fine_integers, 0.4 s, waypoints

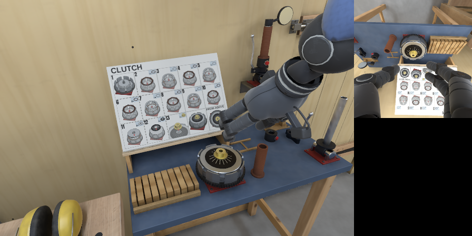R 743 -71 268, 57 -8 -82, 17 98 2, 64, tips 0 -44 176, 15 42 178, -15 42 178. Base. Camera 438 233 535, 80 -33 -50, -41 -91 -6
74291,-7144,26797,2278,25230,-462,6369,0,-4391,17621,1517,4244,17773,-1517,4213,17781,0,0,0

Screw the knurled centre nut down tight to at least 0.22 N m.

done
